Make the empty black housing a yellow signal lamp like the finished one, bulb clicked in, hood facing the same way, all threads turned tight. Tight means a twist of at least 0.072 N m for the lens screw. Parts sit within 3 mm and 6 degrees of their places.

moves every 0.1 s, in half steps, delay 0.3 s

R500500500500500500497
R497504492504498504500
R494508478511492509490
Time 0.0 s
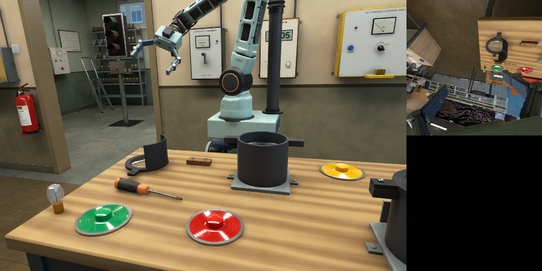C516 R447507506457562435589541481138e548439507

R490514459521486514500
R485522443530482521489e524510480
R481526429534476525500e522510480
R479530422539472527488e517508486
R476532418539468527500e509504489
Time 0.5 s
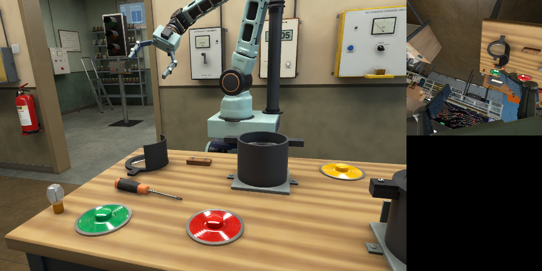C516 R445510499457566439586550493126e550439507

R476532416537466527487e500500496
R476532414536466525500
R476532414538464523487
R476534412538462523500
R474534410536460523489
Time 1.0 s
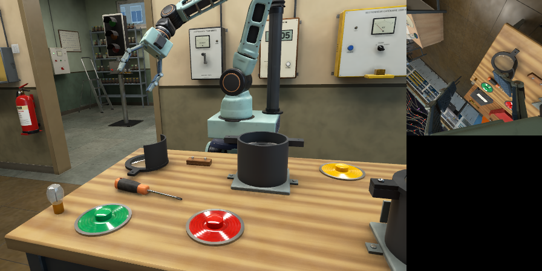C516 R438518478456575451568564537100e553441503

R476534412534460519500e433486510
R476536412534458517492e413488514
R477530422527462514500e406490529
R482520439519470508500
R486512455513476505500
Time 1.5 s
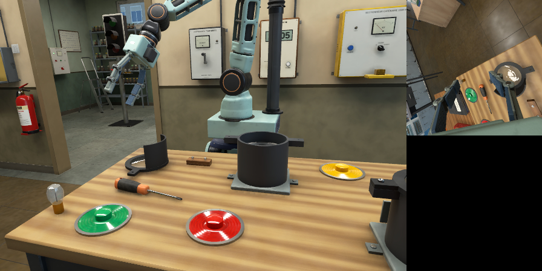C516 R432528454457582463535553578082e540438507

R486512457511476505500
R483518447514472505495
R479528428520462502500
R474536414524454502496e356552483
R472540410526450502500e364566460
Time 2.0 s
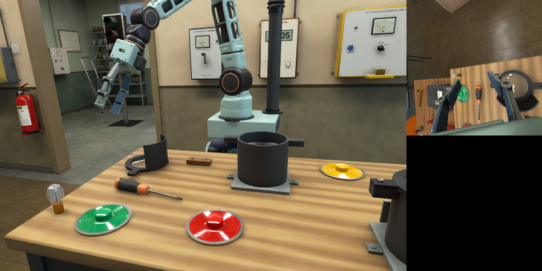C516 R427533439461586466507539592076e513437519

R476536410524450502497e384572442
R478536410524448500500
R476536410524448500500
R474536410522448500500
R476538414520450500500
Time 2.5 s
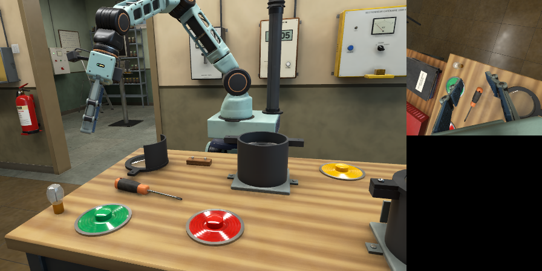C516 R420543412476594474461515591065e472457508

R479542426516458501500
R483544443510470501500
R487544467504484502500e488550461
R493532489
R496514498
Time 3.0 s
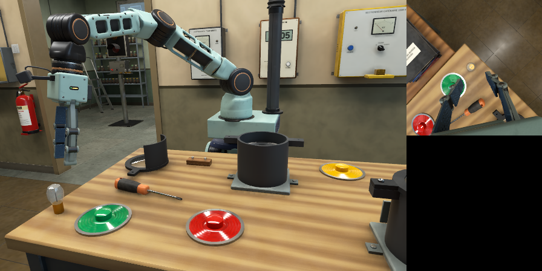C516 R414554391487598485427501568065e460481481

hold
hold
hold
R500500498
R500502498500500500497
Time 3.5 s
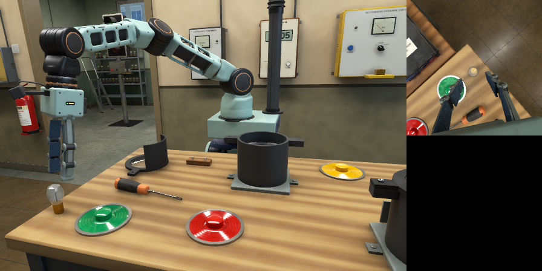C516 R413559390486598484425500567065e459485480

R491516491
R482534482500500500492
R482546482
R487548487500500502495
R491544493
R495538494
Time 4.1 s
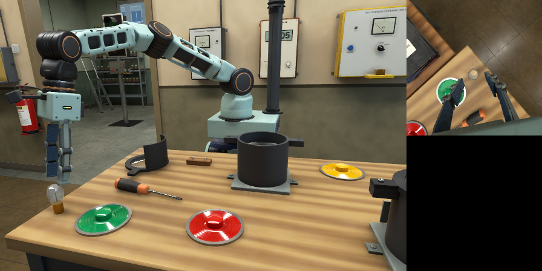C516 R411562388487598484425500567057e459488477

R496524496
hold
hold
R500500500500500500478
R500500500
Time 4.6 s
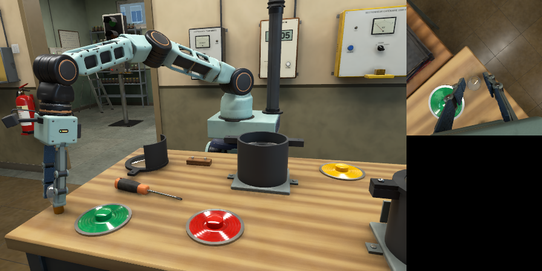C516 R408573385486598485425500567052e458494474

hold
hold
hold
hold
R500500500500500500495
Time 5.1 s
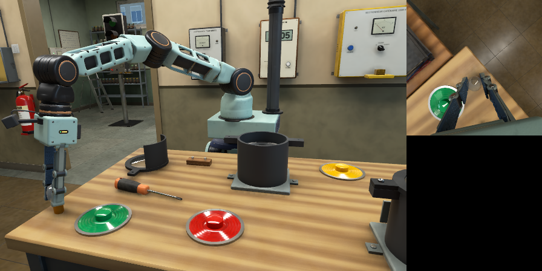C516 R409573385486598485425500567033e458494474

hold
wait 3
R502472500
R508442501500498500500
R525416508500496500500e510458517
R543404512500492500500e513444529
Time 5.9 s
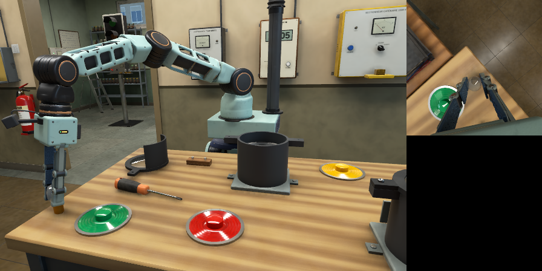C516 R409573385486598485425500567033e458494474

R556398517500490500500e517436535
R568402520502488498500e523434536
R580416523502484498500
R595434525500482498500
R607458530500480498500
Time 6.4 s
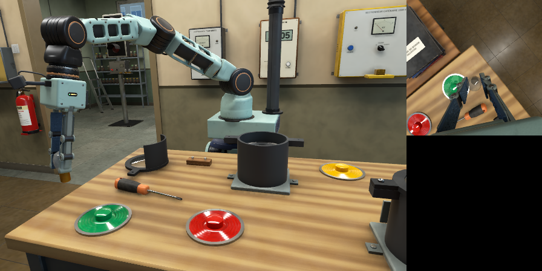C516 R419548388486598483421499562033e463477482

R613476532502480498500
R617490531502478498500e531454547
R618496533502478496500e528460546
R620500533500478496500e534460541
R620498533500478498500e538464537
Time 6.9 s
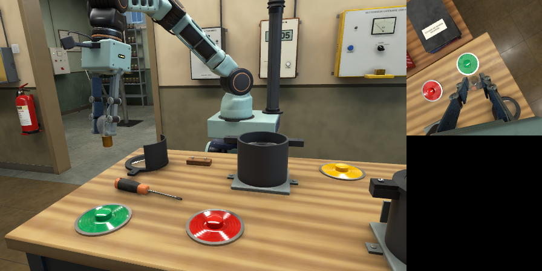C516 R443536395488598481413499549033e471462494

R620500533502478498500e539468531
R618498533502478498500e539470527
R620498533502478498500e538472525
R618498533502480498500e536476523
R617498531500480498500e534480521
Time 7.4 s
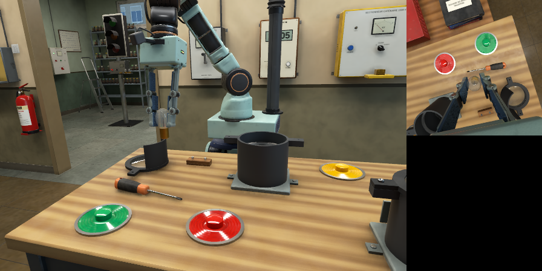C516 R476535404493598480405499530033e481451505

R617500531500478498500
R618498533502478496500
R615498531502478496500
R607498528500480498500
R593498526500484498500
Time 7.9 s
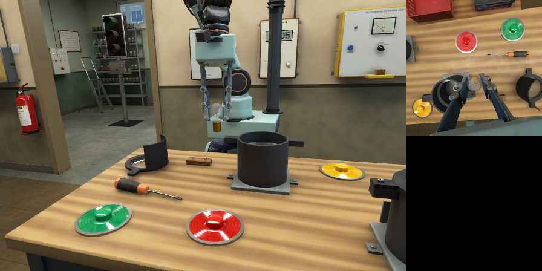C516 R511536414497598479400499508033e494443512

R568498520500488498500
R545498514502490498500
R525498506
hold
hold
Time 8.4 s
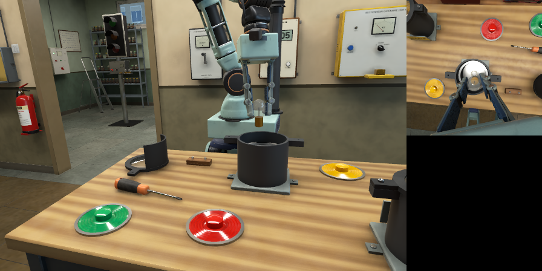C516 R535535421501598479400499493033e499441512

hold
R496520496
R493542493498500502500
R493556491498500504500
R493562491
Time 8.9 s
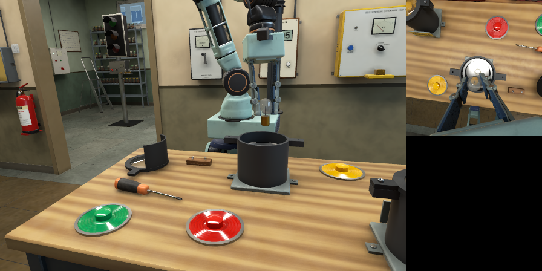C516 R538535422502598480400500491033e499442512

R495566492500500502500e513502467
R498570496e504506461
R500572500e500508460
R500568500e496510458
R498554500e495510466
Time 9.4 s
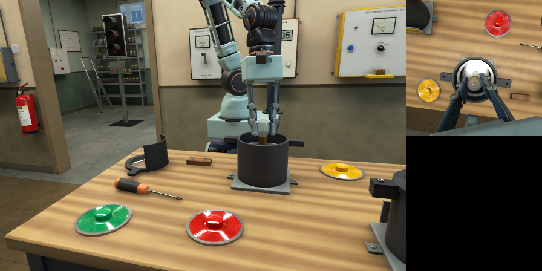C516 R536550419500598480400498491033e503441505

R498536500e496508476
R500518500e499504488
Re502500496
hold
hold
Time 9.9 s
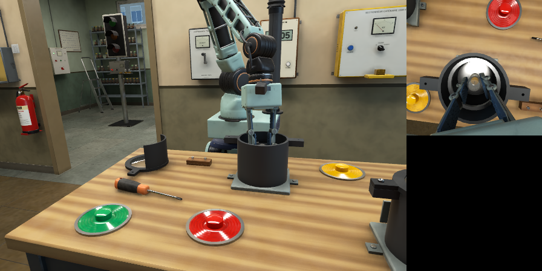C516 R535566419500598479400498491033e502444495

hold
R500502502
R500506502500500502500
R500508502
R500510500
R498512500
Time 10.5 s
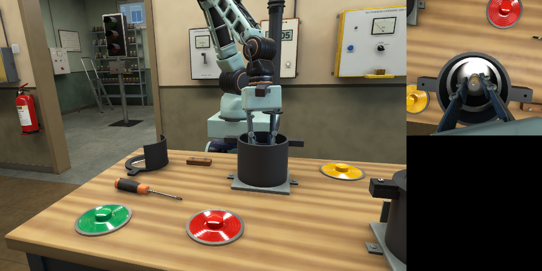C516 R535567420499598479400498491033e503444494

R498512500
R498512502
R498510502
R498510500
R498512500
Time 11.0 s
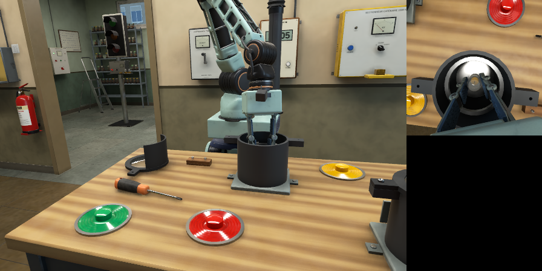C516 R536570419499598479400497491033e503444492

R498516500
R498522500
R498524502
R500500500
R498496500
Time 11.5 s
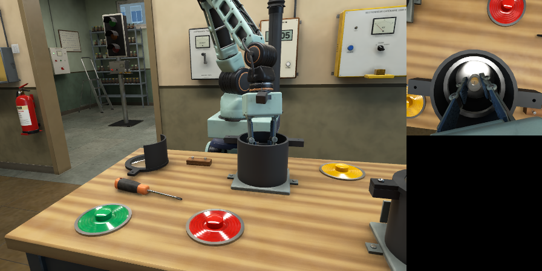C516 R536571419499598479400497491033e503445490

hold
hold
hold
hold
R498490502
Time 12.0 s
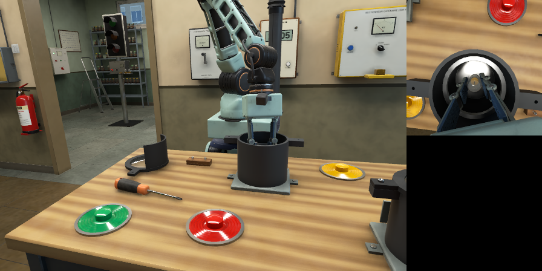C516 R536572419499598479400497491033e503445490

R498486502
R498484502
hold
hold
hold
R500502500500500500490
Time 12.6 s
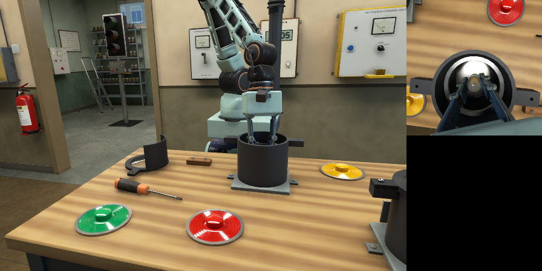C516 R536570420499598479400497491033e503444492

R500504500
R500506500
R500508500
R500508500
R500508500
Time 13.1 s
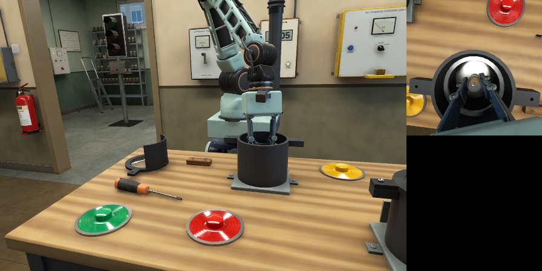C516 R536570419499598479400497491032e503444491

R500510500
R500512498
R498516498
R498520498
R498522500
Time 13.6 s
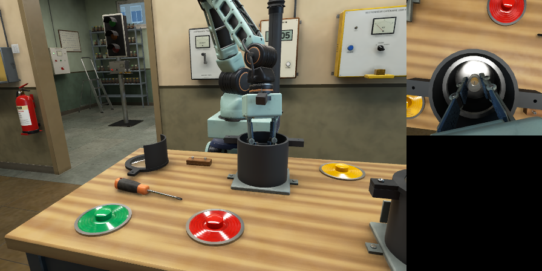C516 R536572419499598479400497491032e503445490

R498526498
R500502496
R498502498
hold
hold
